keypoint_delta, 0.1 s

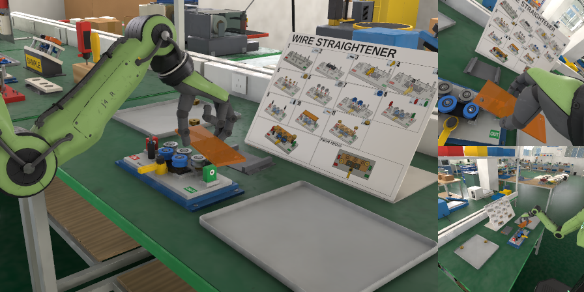R -25 306 864, 0 100 0, 89 0 45, 52, tips 15 11 124, 24 77 125, 7 78 126, -10 42 56. Base. Camera 423, 0 35 94, 100 -1 0

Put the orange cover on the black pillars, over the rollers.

R500500500513499506488499493t503532493i498484497m499484496r500501499 B499500505
